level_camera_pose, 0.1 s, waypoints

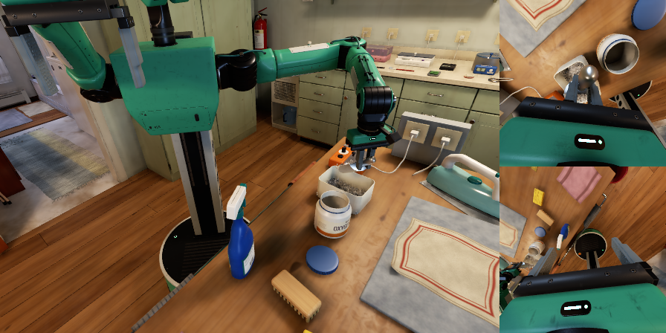R -218 98 369, 0 100 0, -100 0 -9, 110. L 321 481 686, 5 100 3, -99 5 -10, 17. Camera 699, -3 56 83, 100 6 0
R445525342500600500400500491110 L580620422505600503401505490017

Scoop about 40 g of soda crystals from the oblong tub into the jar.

L578621419506599510400507498000
